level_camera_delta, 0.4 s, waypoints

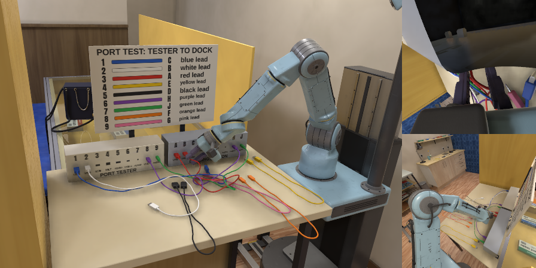R -15 544 1120, -75 66 -9, 62 74 27, 23. Base. Camera 599, 2 38 93, 100 -5 0

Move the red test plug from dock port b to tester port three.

R499500501500500500501 B500500500
